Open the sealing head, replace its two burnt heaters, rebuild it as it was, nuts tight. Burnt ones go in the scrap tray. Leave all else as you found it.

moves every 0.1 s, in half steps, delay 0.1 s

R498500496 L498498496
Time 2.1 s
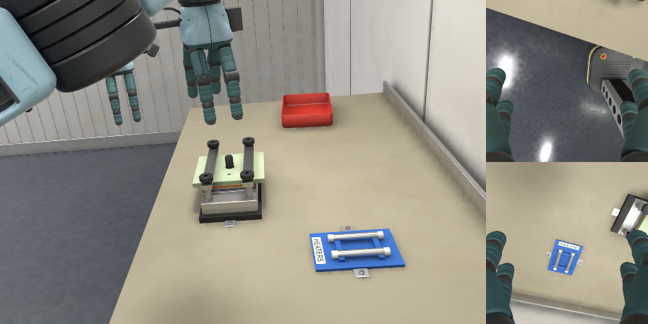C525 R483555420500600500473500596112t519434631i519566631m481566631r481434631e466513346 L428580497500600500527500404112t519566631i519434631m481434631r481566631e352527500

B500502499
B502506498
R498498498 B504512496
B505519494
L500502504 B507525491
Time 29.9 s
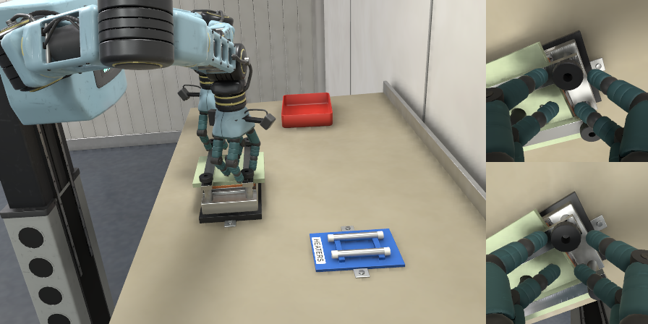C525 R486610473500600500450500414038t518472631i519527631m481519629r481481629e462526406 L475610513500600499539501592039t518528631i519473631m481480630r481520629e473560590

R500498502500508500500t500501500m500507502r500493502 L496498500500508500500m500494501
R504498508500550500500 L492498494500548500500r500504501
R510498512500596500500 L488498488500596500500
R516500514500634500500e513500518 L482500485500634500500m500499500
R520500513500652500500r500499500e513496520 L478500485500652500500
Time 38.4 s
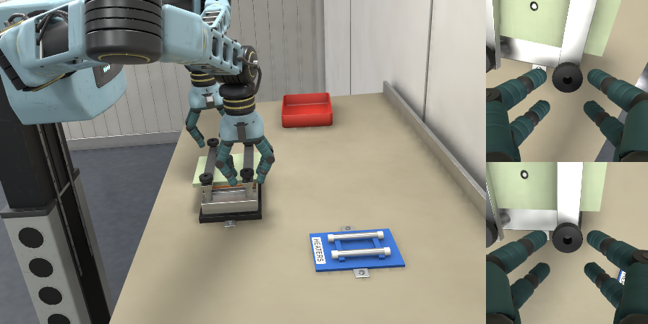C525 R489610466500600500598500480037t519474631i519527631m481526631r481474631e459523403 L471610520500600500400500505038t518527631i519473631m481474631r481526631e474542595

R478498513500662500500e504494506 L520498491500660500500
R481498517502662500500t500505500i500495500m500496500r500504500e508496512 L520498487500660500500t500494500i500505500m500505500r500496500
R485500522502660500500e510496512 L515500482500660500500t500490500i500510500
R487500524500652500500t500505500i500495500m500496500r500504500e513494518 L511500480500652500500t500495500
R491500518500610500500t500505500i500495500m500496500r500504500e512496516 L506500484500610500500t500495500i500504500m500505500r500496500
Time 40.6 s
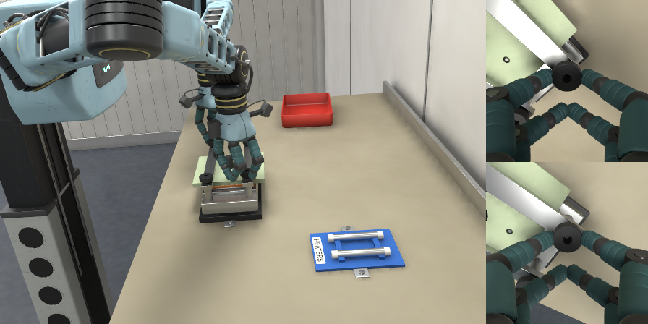C525 R487609467500600500573500432022t519482631i519520631m481506626r481494627e459522403 L473610519500600500417500556022t518519630i519481631m481495626r481507626e475541594

R522498491500340500500e502506500 L474498505500340500500
R524498495500338500500t500515494i500476490m500492496r500507496e504506502 L474498501500340500500
R524498503500338500500e510510508 L474498495500340500500
R524498507500338500500e512508510 L476498489500340500500
R520498513500340500500e514506514 L478498485500340500500
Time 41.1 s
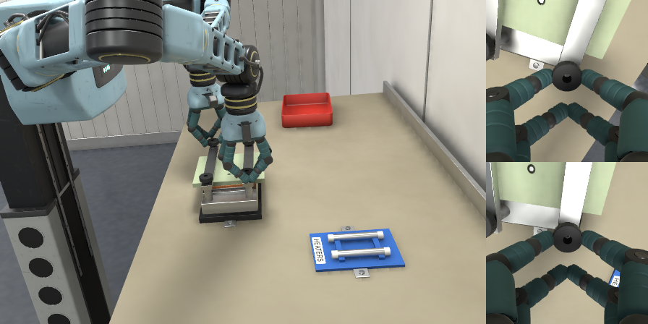C525 R492609466499600500593501535022t519481631i519520631m481506626r481494626e460524404 L468610519500600501413500451022t518519630i519481631m481495626r481507626e474544594

R518498517500340500500t500516494i499475489r500508496e515504518 L483498481500340500500
R511498522500340500500e515506518 L487498478500340500500
R507498524500338500500e515506518 L493498476500340500500
R501498526500338500500e515508518 L499498476500340498500
R497496528500338500500e514504516 L503498476500340498500
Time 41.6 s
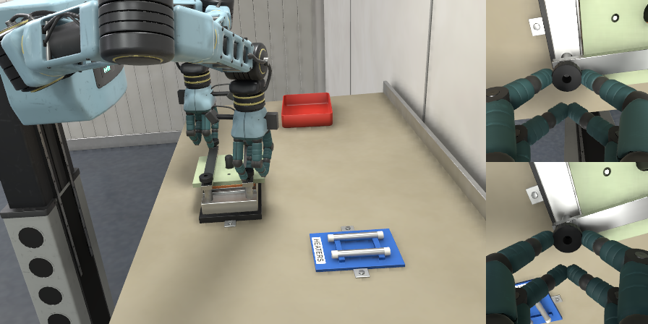C525 R495609470500600500510500600022t519482631i519520631m481506626r481494626e463525407 L466610515499600500504500400022t518519630i519481631m481495626r481507626e475549590

R491496526500340500500e512506514 L509498478500340500500
R485498524500340500500e510504512 L513498480500340500500
R479498521500340500500e508504510 L516498484500340500500
R475498517500340500500e504504504 L520498489500340500500
R474498511500340500500e500506498 L522498495500340498500
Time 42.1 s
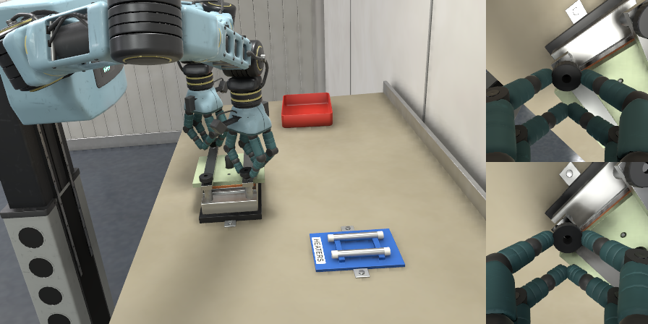C525 R493609474500600500415500553022t519482631i519520631m481506626r481494626e465525409 L469609511499600500591501459022t518519630i519480631m481495626r481507626e476553587

R472498507500340500500e498504496 L524498499500340500500
R472498501500340500500e494502490 L522498505500340500500
R472498495500338500500e492502488 L520498509500340500500
R474498489500340500500e489504482 L518500515502340500500
R476496485500348500500e487500482 L516498516502350500500
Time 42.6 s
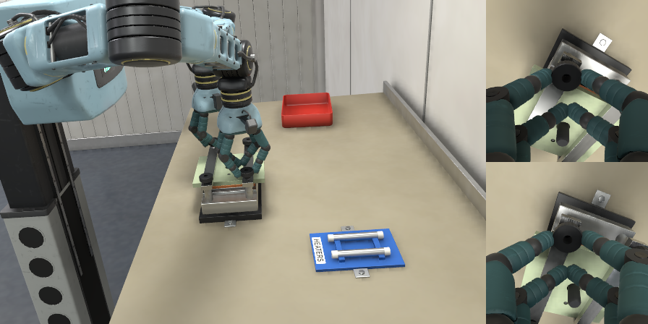C525 R488609475500600500415500447022t519482631i519520631m481506626r481494626e463526407 L473609512500600499577501563022t518519630i519480631m481495626r481507626e474557588

R484484486500398500500 L510484516500396500500
R492472488500456500500 L504470512500454498500
R502470488500526500500 L496468514500522498500
R508476484500576500500 L493476520500572500500
R515486478500608500500e490490492 L491486526500604500500
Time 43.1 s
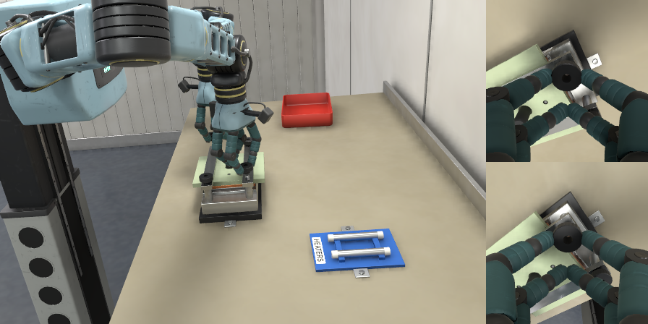C525 R487605472500600500431500427022t519482631i519520631m481506626r481494626e461525404 L475605515500600499557500582022t518519630i519480631m481495626r481507626e473557591

R519492477500624500500 L489494532500620500500
R519496473500630500500 L487498536500626500500
R519498471500634500500 L487500540502628500500
R519500467498634500500e488500486 L485502542502630500500
R519502463500634500500e486498486 L485502544502630500500
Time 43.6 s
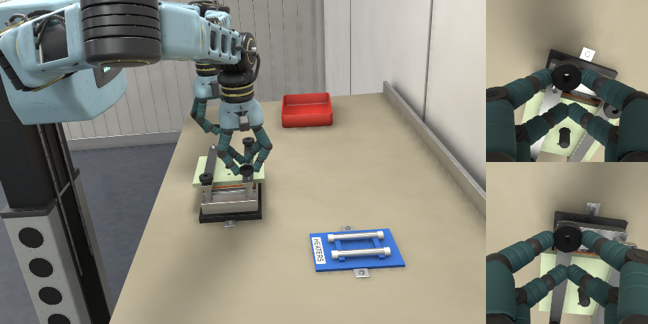C525 R491604466500600500400500507022t519482631i519520631m481506626r481494626e458524401 L473605522500600499599500511022t518519630i519480631m481495626r481507626e471553598

R519504459500634500500e486496488 L485506546500630500500
R517508457500634500500i499475489 L484512550500630500500
R513518452500634500500i499475489 L486524554500630500500
R510528450498632500500t500515495i499475489 L488536558502630500500e462490553
R506536446498632500500i499475489 L492548558502626500500e461494549
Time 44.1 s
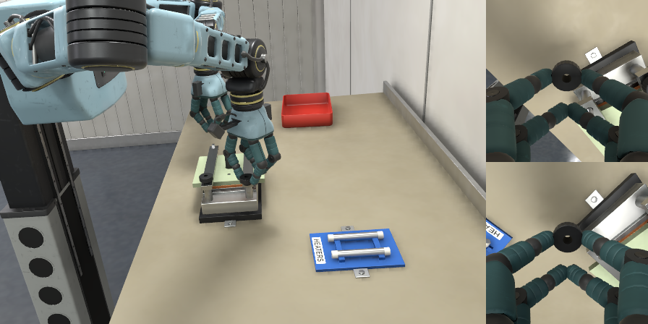C525 R495607457500600500446500584022t519482631i519520631m481506626r481494626e454525397 L470608532500600500570500429022t518519630i519480631m481495626r481507626e464551608

R502540446500632500500i499475489 L494556556502618500500e461496547
R500542444500634500500i499475489r500507496e475534471 L495564542500590500500
R498544444500632500500i499476490m500493497e473536471 L495568528500558500500
R498550446500626500500t500514495i498477490r500506497e477532477 L496570512
R497556452500612500500i498477490m500494497 L498568506
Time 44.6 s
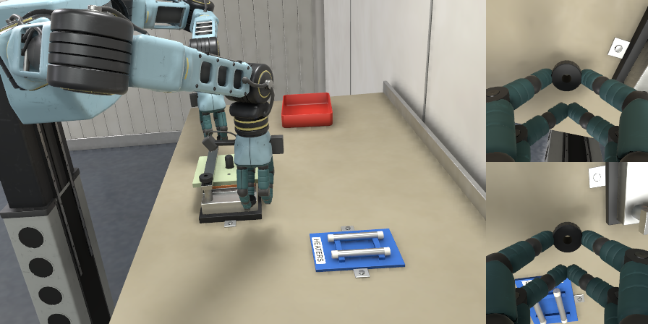C525 R495616446500600500533500594022t519481631i519520631m481506627r481494626e450531392 L469621539499600500520501402022t518519630i519480631m481495626r481507626e459552614

R497560468500580500500i498477490 L498564502
R497564482i498477490 L498554502t500488496i499520493m500507497r500493497
R498562494i498477490 L498538502t500496499i500507498m500502499r500498499
R496556500t500510497i499483494m500496498r500504498e512536504 L498520500t500501500i500499500m500499500r500501500
R498540500500502498500t500504499i500494498m500499499r500501499e506530506 Lt500503500i500497500m500497500r500503500
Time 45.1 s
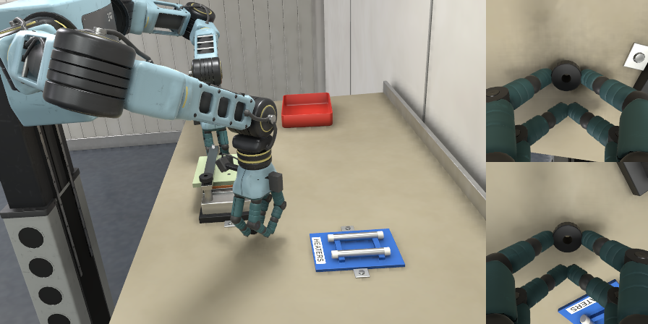C525 R495628442499600500564500577022t519481631i519520631m481506627r481494626e450536392 L470631540499600501519501402024t518520631i519479631m481495626r481508627e459557612

Rt500499500i500501500m500501500r500499500e502522502 Lt500505500i500495500m500495500r500505500
Rt500497500i500503500m500503500r500497500 Lt500508500i500493500m500485503r500512503
Rt500495500i500505500m500505501r500495501 Lt500506501i500495500m500484504r500514504
Rt500492500i500508500m500514503r500486503 Lt500503501i500498500m500485504r500513504
Rt500495500i500505500m500515504r500485504
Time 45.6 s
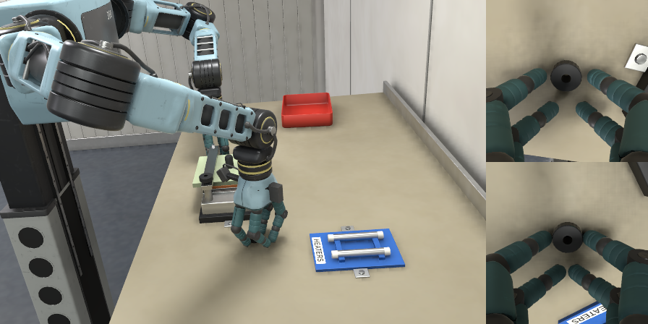C525 R495631442500600500564500577033t519476631i519525631m481512628r481488628e450539392 L469631540500600501519501402039t518527631i519473631m481480630r481521630e459556612

Ri500502500m500514503r500487503 Lt500499500m500494501r500505501
Ri500499500r500491502
Rm500505501 L498500502500502500500r500502500
hold
hold
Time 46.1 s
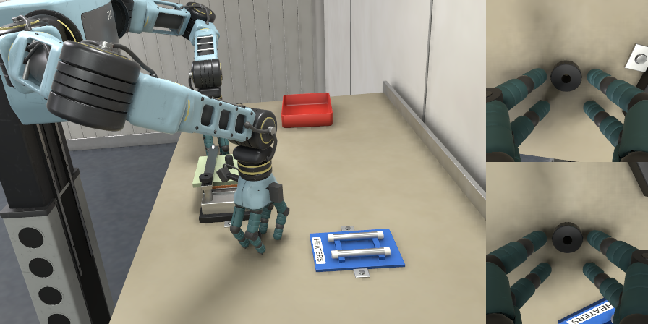C525 R495631442500600500564500577038t519473631i519527631m481525631r481475631e450539392 L469631540499600501518501402038t518527631i519473631m481474631r481526631e458556612

Rm500501500r500499500 L498498500
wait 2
R498480502 L498482500
R494460504500506500500 L498462500500504500500
R480436515500532500500 L504436496500528500500
R461420529500564500500 L512422490500556500500
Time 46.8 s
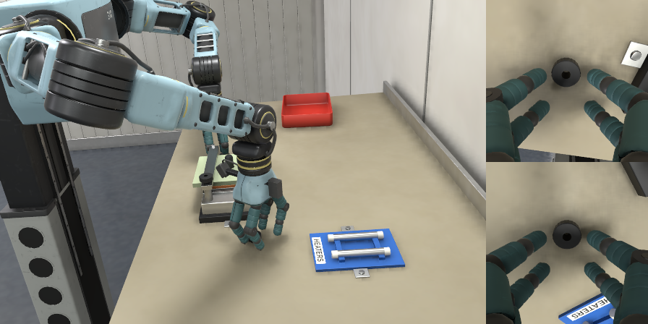C525 R494626443500600500568500574037t519473631i519527631m481526631r481474631e448537391 L470626539500600501515501401038t518527631i519473631m481474631r481526631e459554613

R443414542500596500500 L521422483500588500500
R432414552500616502500e486476494 L529430477500610500500
R426420558500626502500e492474498 L535442473500624500500e531462477
R424428560500630502500e500474502 L539448471500630500500
R424438562500632502500e508478506 L543452469500632500500
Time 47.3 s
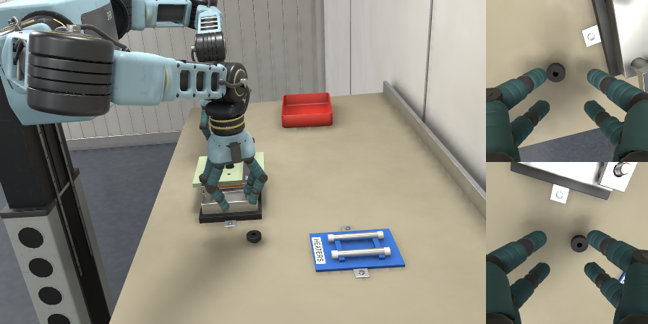C525 R482609452500600500600500508037t519473631i519527631m481526631r481474631e445533389 L476613535500600501445501416038t518527631i519473631m481474631r481526631e464547609

R424452566500632502500e522480517 L545454467500632500500
R428468568500630500500e533484525 L547458463500632500500
R432484568502622500500e539488531 L547464461500632500500
R442492556502602500500 L547472457500632500500
R455498543502578502500 L547478455498630500500
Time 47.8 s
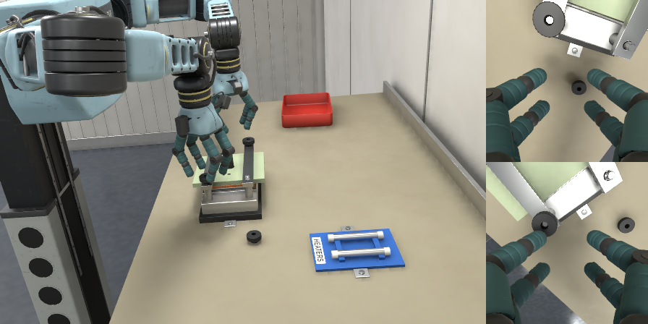C525 R468603465501600500571499430037t519473631i519527631m481526631r481474631e451529393 L485605528500600501400500492038t518527631i519473631m481474631r481526631e470542602

R471500527502550502500 L545486451498628500500
L543494453498620500500
L535498459500602498500
L527500469500578498500
R498498500500500500500 L515500482500548498500
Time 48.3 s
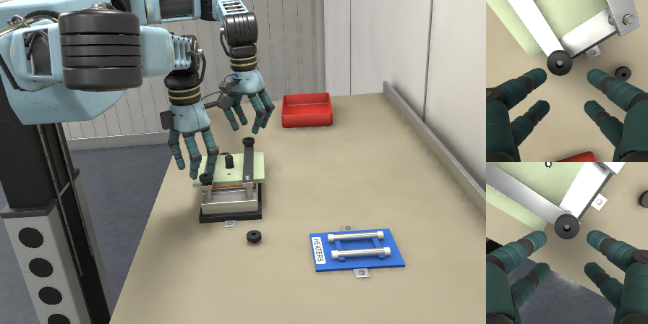C525 R465603468500600500554500416037t519473631i519527631m481526631r481474631e453530395 L494604519500600501423500564038t518527631i519473631m481474631r481526631e475541593

L506500492
hold
hold
R498500502
hold
R496502502500506500500 L498500500500508500500
